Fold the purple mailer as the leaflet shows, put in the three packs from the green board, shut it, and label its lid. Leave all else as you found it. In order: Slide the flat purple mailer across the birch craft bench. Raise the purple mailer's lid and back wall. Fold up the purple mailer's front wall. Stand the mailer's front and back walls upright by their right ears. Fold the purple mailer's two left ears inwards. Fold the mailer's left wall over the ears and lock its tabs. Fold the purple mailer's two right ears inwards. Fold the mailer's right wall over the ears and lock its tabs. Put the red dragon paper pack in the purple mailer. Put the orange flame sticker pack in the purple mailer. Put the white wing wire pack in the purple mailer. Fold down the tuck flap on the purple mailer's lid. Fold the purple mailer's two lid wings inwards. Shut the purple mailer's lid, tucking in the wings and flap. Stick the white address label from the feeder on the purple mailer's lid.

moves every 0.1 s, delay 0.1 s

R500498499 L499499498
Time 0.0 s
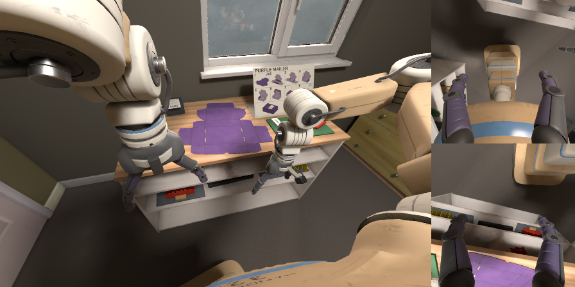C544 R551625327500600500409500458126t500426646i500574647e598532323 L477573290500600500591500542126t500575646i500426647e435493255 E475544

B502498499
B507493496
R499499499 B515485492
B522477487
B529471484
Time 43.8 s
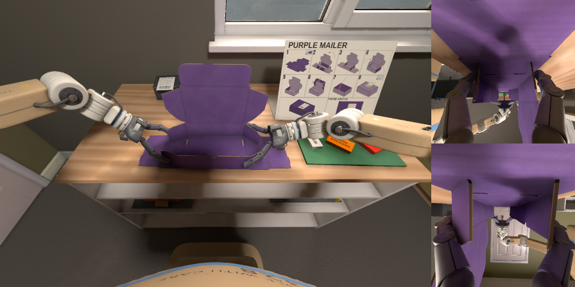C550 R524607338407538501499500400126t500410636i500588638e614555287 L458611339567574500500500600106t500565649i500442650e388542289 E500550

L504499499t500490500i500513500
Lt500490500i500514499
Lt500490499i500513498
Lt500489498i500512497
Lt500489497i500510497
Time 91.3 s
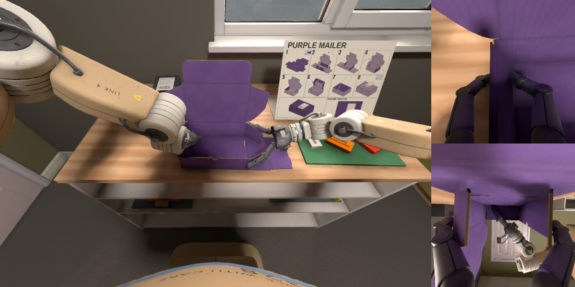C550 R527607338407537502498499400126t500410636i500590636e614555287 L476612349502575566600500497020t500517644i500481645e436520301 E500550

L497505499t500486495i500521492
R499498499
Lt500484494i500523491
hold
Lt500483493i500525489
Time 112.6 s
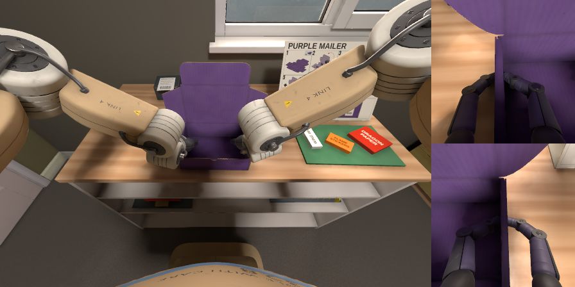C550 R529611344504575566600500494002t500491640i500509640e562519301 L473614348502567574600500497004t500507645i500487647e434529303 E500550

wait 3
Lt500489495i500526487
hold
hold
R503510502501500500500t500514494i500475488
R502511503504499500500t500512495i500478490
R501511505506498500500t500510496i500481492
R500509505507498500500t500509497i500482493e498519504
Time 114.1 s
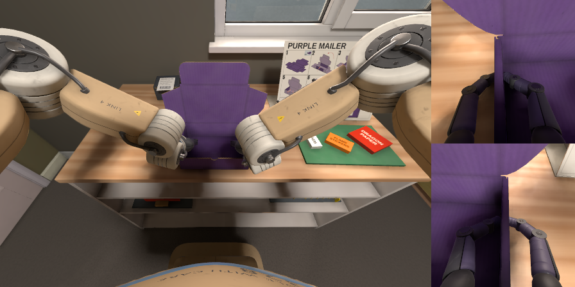C550 R528613346502567574600499498003t500490641i500510642e560525302 L473614348502567574600500498004t500507645i500487647e434529303 E500550

hold
Rt500504498i500487495
R499507504504499501500t500502500i500490497
R499508504t500501500i500492498
R499509504t500499501i500493499
R499510505i500494499
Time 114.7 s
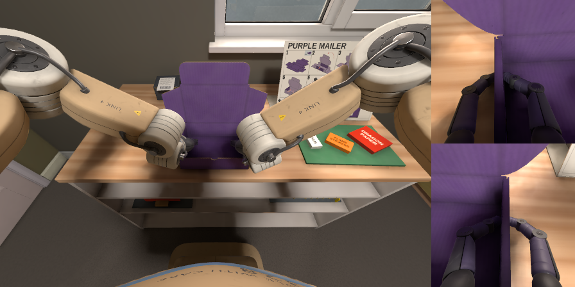C550 R528613346502567574600499499005t500490642i500511642e561525302 L473614348501567574600500498004t500507645i500487647e434529303 E500550

R499510505504499501500t500498501i500494499
R500511505i500494498
Ri500494498
R501511504t500499500i500494498
Rt500502500i500491498
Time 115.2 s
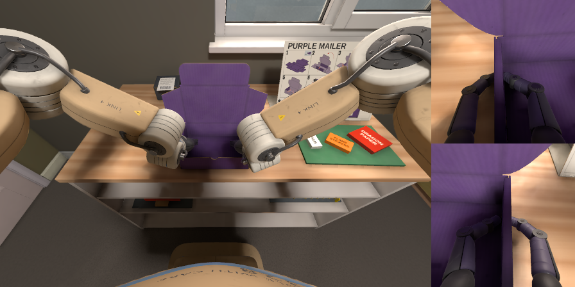C550 R528614347501567574600499499009t500488643i500513644e561526303 L473614348501567574600500498004t500507645i500487647e434529303 E500550

R501511503
hold
Rt500502500i500490497
hold
hold
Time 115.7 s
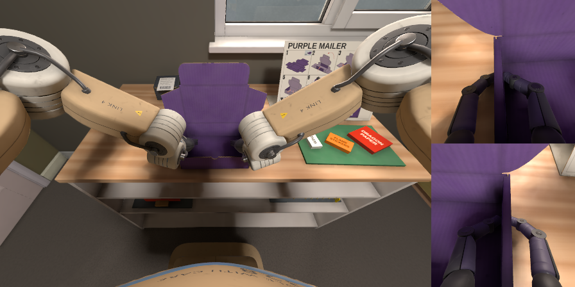C550 R528614347501568573600499500006t500490643i500513645e562525302 L473614348501567574600501498004t500507645i500487647e435529303 E500550

Ri500492498
Rt500499500i500493498
Ri500496499 Lt500492496i500521490
R501507502i500498499 L501499499t500497499i500508498
R501503503i500501500 L501497499506500499500t500501500i500499500
R501499504t500497500i500503500 L500495499506499499500t500503500i500497500
R501495504506499501500t500495500i500505500 L499494499505499499500t500505500i500496499
R501493503t500488502i500511501 L498494498504498499500t500519500i500486498
R501489500t500488502 L498491497502498500500i500488499
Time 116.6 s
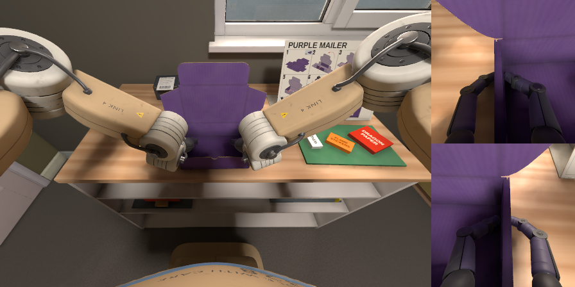C550 R528613347500567575600500501013t500486643i500516645e562525301 L473612347500565576600500500010t500510645i500483647e436528302 E500550

R501478494498500500500t500491502 L498480492497499500500i500492500
R503467488493500500500t500495501i500504501 L497468487493500500500t500504500i500498500e491464493
R510460481490500500500 L490461481489500500500i500501500e482452488
R518459477488500500500 L483460476487500500500t500500501e473451483
R521464477488500500500t500499500 L479464475488500500500e469455480
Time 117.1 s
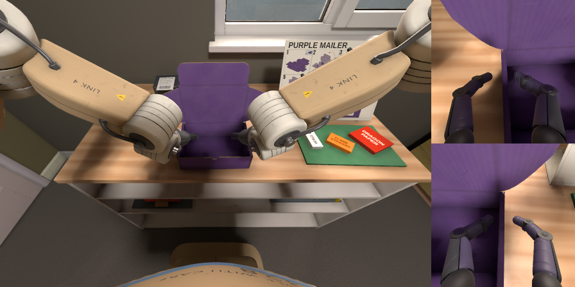C550 R529603344499570571600500501035t500474646i500525646e568513298 L471603344500569573600500501038t500527645i500472647e433515299 E500550

R520472480489500500500 L481472478490500500500e470468482
R513483488 L488484487493500500500e480484489
R505493495497500500500 L495494495
hold
hold
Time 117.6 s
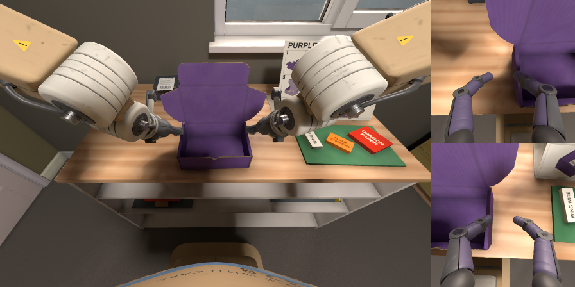C550 R538589336499581559600500501036t500473646i500526647e581502293 L463590334500580560600500501037t500527646i500473647e421501292 E500550

hold
hold
R500500498
R501500498
hold
hold
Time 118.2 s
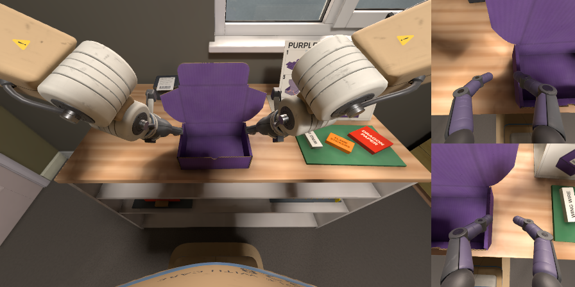C550 R538589335499581559600500501036t500473646i500526647e581502293 L463590334500580560600500501037t500527646i500473647e421501292 E500550

hold
R514499500500505500500t500488500i500512500
R529500502499510500500t500476500i500524500
R541501503499513501500t500467500i500534500
R547502503499516501500t500473500i500529499
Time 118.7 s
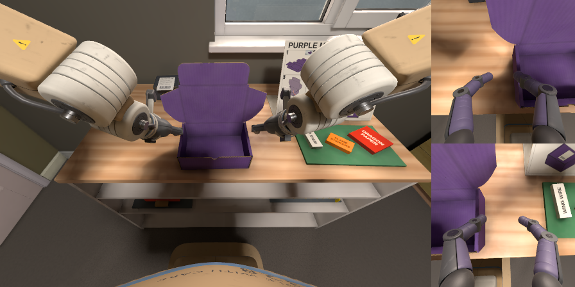C550 R546590336504581558600500492069t500456646i500541647e584502292 L463590334500580560600500501037t500527646i500473647e421501292 E500550

R550502503499517501500
R550502503499517500500e525504493
R551502503498517500500t500498500e525504491
R550502503498517500500i500501500e524505491
R550501504499518501500
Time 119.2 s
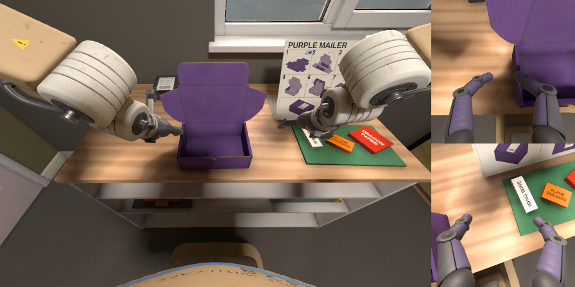C550 R573591338520583552593501462114t500434646i500565646e599504288 L463590334500580560600500501037t500527646i500473647e421501292 E500550

R551501504499518500500
R550501504499517500500
R550502504499517500500
R550502504499517500500
R550501504499517500500
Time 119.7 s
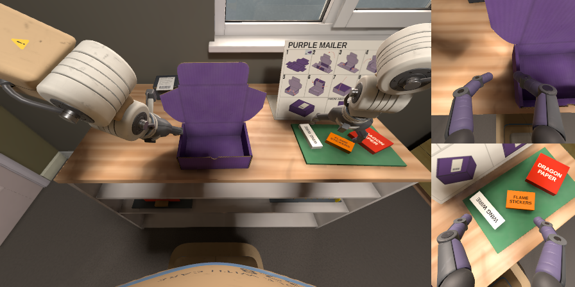C550 R597593340532585542578502437114t500434646i500565646e611508283 L463590334500580560600500501037t500527646i500473647e421501292 E500550

R550501504499517501500e510506495
R551501504499517501500
R550500504499517500500
R549501503499517500500
R542501503500515500500
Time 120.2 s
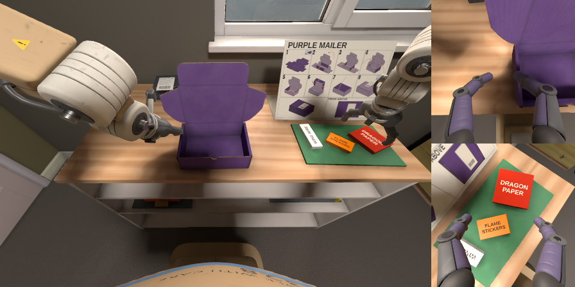C550 R625595343542586528555501416114t500434646i500565646e617512280 L462590334500580560600500501037t500527646i500473647e421501292 E500550

R533500503500511500500
R518499501500506499500
hold
hold
R499498499
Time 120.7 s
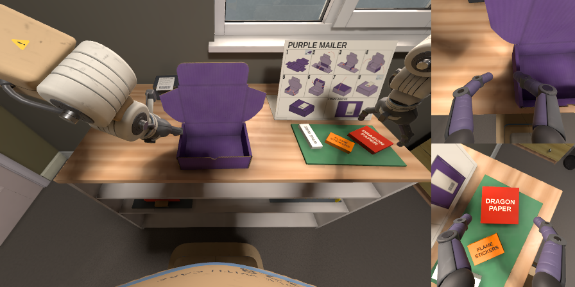C550 R640596344546587520540500408114t500434646i500565646e617515281 L462590334500580560600500501037t500527646i500473647e421501292 E500550

R501500500
R508509504
R515520509e499522509
R519527512e500533511
R519530510e499534510
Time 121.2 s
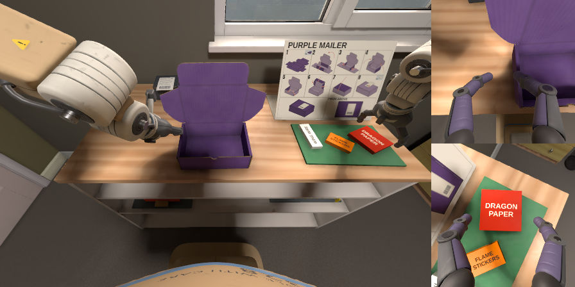C550 R644602347546587520540500408114t500434646i500565646e617520283 L462590334500580560600500501037t500527646i500473647e421501292 E500550

R512527505e498529509
R503520501e499520504
R499509499e500512502
R499502499e498505502
hold
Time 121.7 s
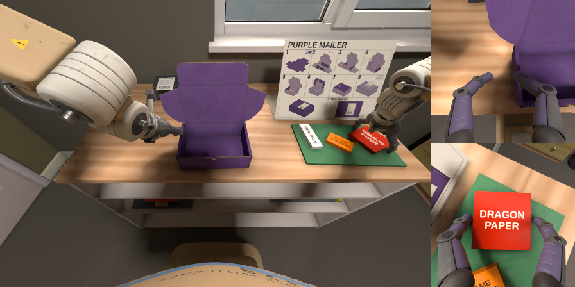C550 R649613349546587520540500408114t500434646i500565646e618532286 L462590334500580560600500501037t500527646i500473647e421501292 E500550

Rt500506500i500495500
hold
Ri500495500
R499498498i500495500
Rt500502500i500494500
Rt500502500i500494500
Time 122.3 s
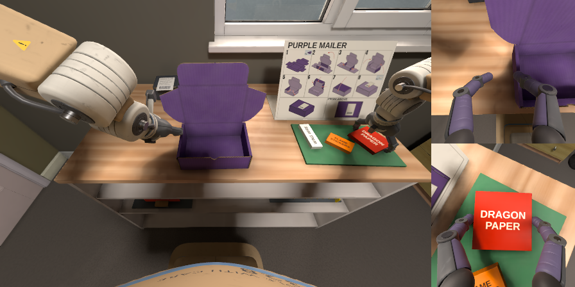C550 R649613349546587520540500408103t500439646i500559646e618532286 L462590334500580560600500501037t500527646i500473647e421501292 E500550

Rt500501501i500495501
Rt500505501i500491501
Rt500509502i500486502
hold
Rt500511501i500484501
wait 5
R499496499
R499487499
R499477499
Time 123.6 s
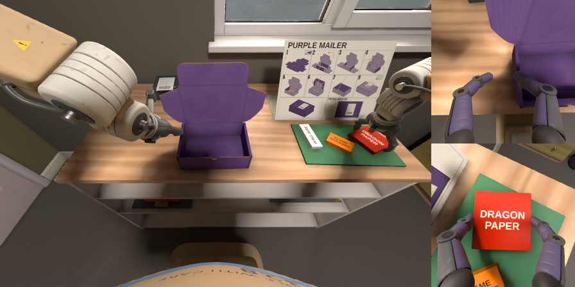C550 R649613349546587520540500408099t500440647i500556647e618532286 L462590334500580560600500501037t500527646i500473647e421501292 E500550

R499471498
R499472498
R499482498
hold
R499497498
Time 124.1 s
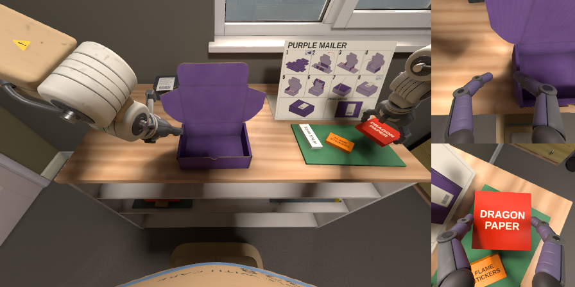C550 R649602349546587520540500408099t500440647i500556647e618526284 L462590334500580560600500501037t500527646i500473647e421501292 E500550

hold
R498496499
R494486498500499500500
R487476497500497500500
R469479494500492500500
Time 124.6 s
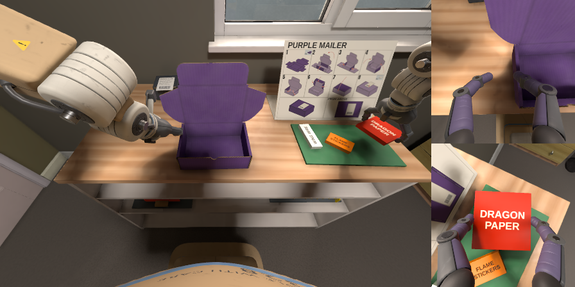C550 R647598349546587521541500409099t500440647i500556647e618525284 L462590334500580560600500501037t500527646i500473647e421501292 E500550

R453488493500488500500e502489494
R444494492500485500500e498487497
R443496491500485500500e493485501
R443497491499485500500e489485504
R444498491499485500500e487489507
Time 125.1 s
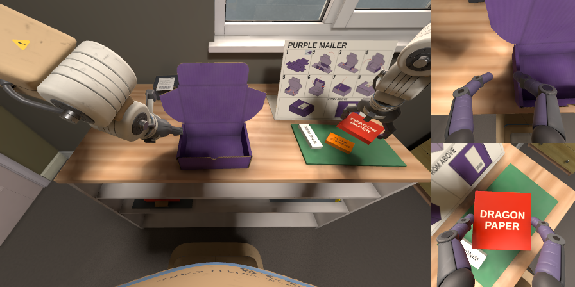C550 R622594346540586531561500421099t500440647i500556647e619517281 L462590334500580560600500501037t500527646i500473647e421501292 E500550

R444498491499485501500e484488508
R443497491500485501500e480486509
R443498491500484501500e477488511
R443498491499484500500
R442497491499484500500
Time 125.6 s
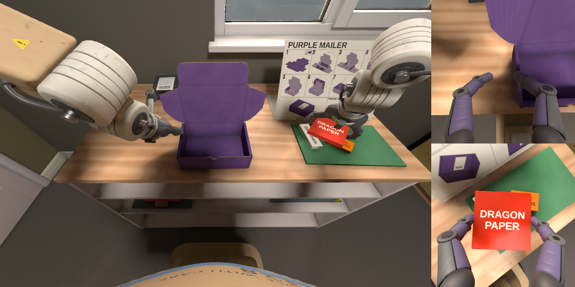C550 R592593342530586541581500441099t500440647i500556647e610510285 L462590334500580560600500501037t500527646i500473647e421501292 E500550

R444497492499485501500e470491512
R443498492500485501500e467487510
R443497491500484501500e466489509
R443497491500484500500e467494509
R444497492500485500500e467498509
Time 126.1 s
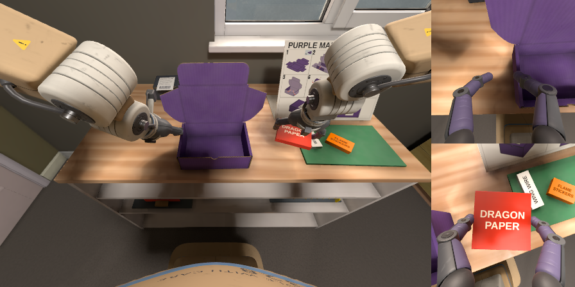C550 R562593339517586547594500467099t500440647i500556647e594504290 L463590334500580560600500501037t500527646i500473647e421501292 E500550

R445498494499486501500e466500508
R444497495499487501500
R445497497500489501500
R445497499501491500500
R444497500500492500500
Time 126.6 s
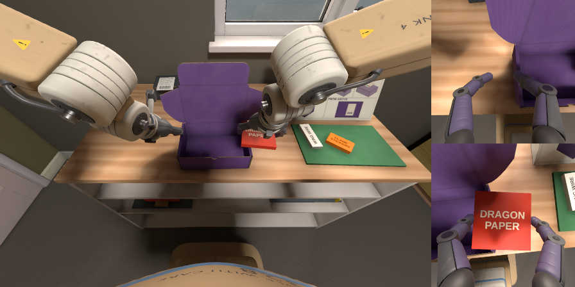C550 R533592337506587549599500489099t500440647i500556647e575503294 L463590334500580560600500501037t500527646i500473647e421501292 E500550

R444498501500492501500
R446502501500493501500
R451508502501494501500
R464520502501496500500
R478531503
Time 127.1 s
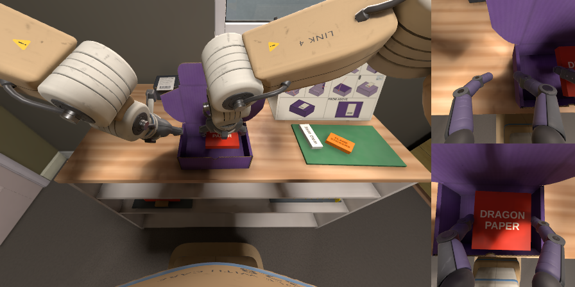C550 R505595338500587550600499501099t500440647i500556647e553508294 L463590334500580560600500501037t500527646i500473647e422501292 E500550

R490536502
R498535502e497532509
R502528501e503529509
R502521499e501523506
R501510498e501510502
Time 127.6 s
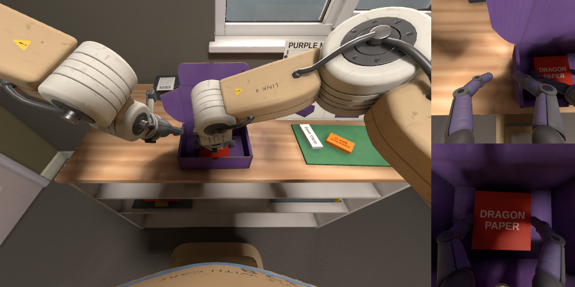C550 R500612339500587550600499502099t500440647i500556647e545523297 L463590334500580560600500501037t500527646i500473647e422501292 E500550

hold
hold
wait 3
R502498500
hold
hold
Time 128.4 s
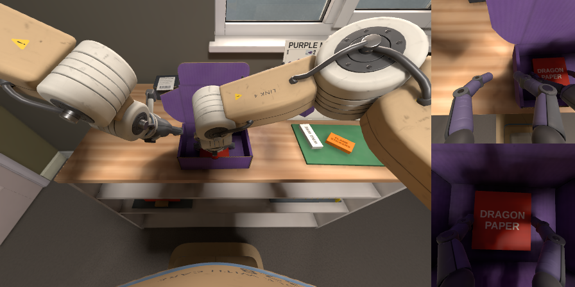C550 R500614339499587550600499502099t500441647i500556647e545525297 L463590334500580560600500501037t500527646i500473647e422501292 E500550

hold
Rt500505501i500492501
Rt500499500i500500501
Rt500498500i500502500
Rt500496500i500504500
Rt500495500i500505500
Rt500497500i500505500
Rt500500499
hold
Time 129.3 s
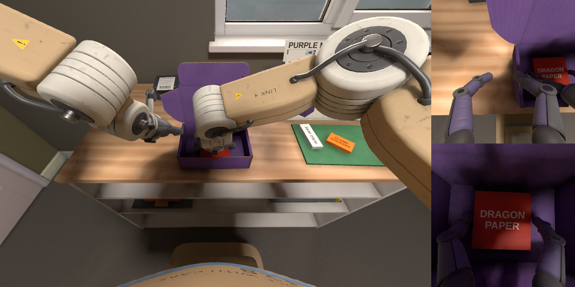C550 R500614339500587550600499502112t500434647i500563647e545525297 L463590334500580560600500501037t500527646i500473647e422501292 E500550

Rt500501500
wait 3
R501491498
R502477497
R504463495
R507455494
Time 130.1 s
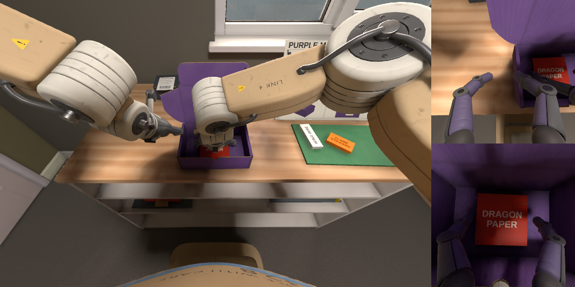C550 R501608339499587550600499502111t500436646i500564647e546522297 L463590334500580560600500501037t500527646i500473647e422501292 E500550

R517457493500501500500t500505500i500491500
R532467493500504500500e526469495
R544480495500508500500i500497500e530473496
R551492497499510500500t500502500i500498500e530479496
R554500498499511500500e532487498
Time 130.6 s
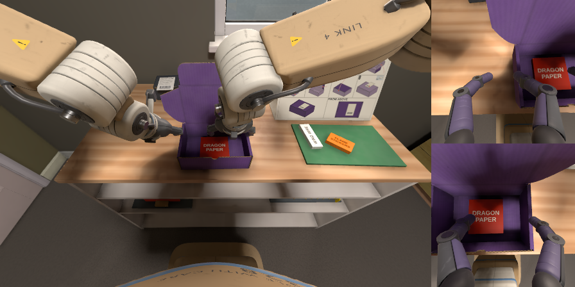C550 R515592336502586550600500495100t500441646i500557647e558507295 L463590334500580560600500501037t500527646i500473647e422501292 E500550

R555502499500511500500t500502500
R554501499500511500500t500499500i500500499
R555500499500512499500t500504500i500494500
R554500499500512499500t500502500i500499500
R554501499499511499500t500504500i500495500
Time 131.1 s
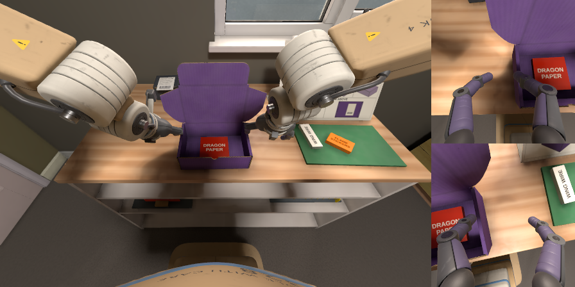C550 R544593336512586549597500475093t500443646i500553647e576502294 L463590334500580560600500501037t500527646i500473647e421501292 E500550

R554501500499511500500t500500499i500502500
R552501500500511500500e534502491
R552501499500511499500t500499500
R553500499500511499500
R553500499500511499500
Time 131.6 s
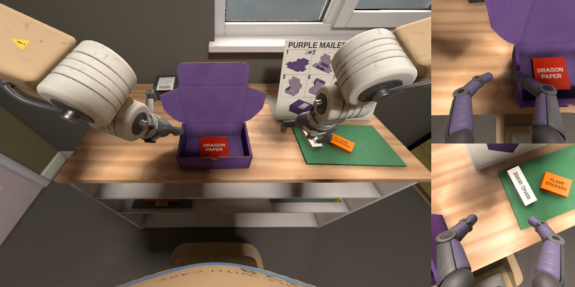C550 R573594336522587545590500456094t500444646i500554647e596503289 L463590334500580560600500501037t500527646i500473647e421501292 E500550

R552501499500511500500
R553501500500512500500
R553500500501511499500
R549500499501510499500
R541500499500509499500
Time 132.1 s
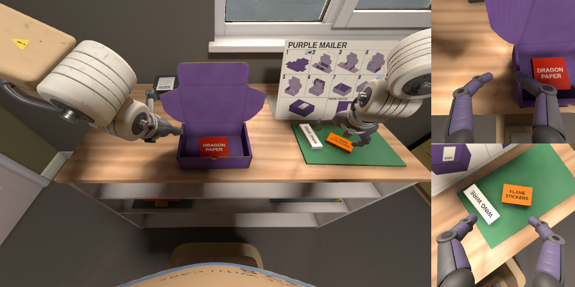C550 R601595336530587540579500439094t500444646i500555647e614508280 L462590334500580560600500501037t500527646i500473647e421501292 E500550

R528499499500506499500
R512498499
R502498499500501500500
hold
hold
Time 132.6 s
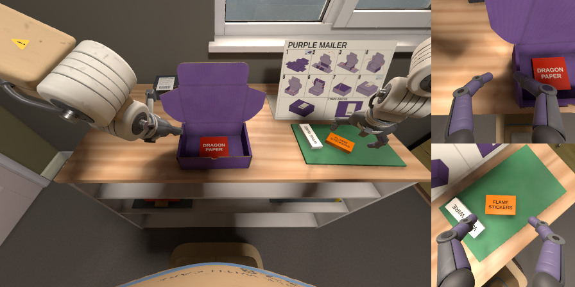C550 R612595336533587537574500433094t500444646i500555647e621511276 L462590334500580560600500501037t500527646i500473647e421501292 E500550

R505509507
R511521515
R514528519e503529511
R513529518e504534510
R509527511
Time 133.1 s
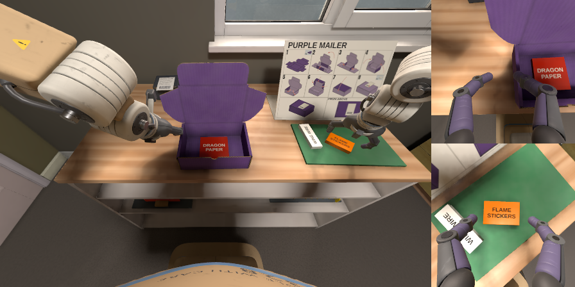C550 R616605343533587536574500433094t500444646i500555647e621517279 L462590334500580560600500501037t500527646i500473647e421501292 E500550

R503521504
R499509499e501511502
R499502498
hold
Rt500506500i500496500
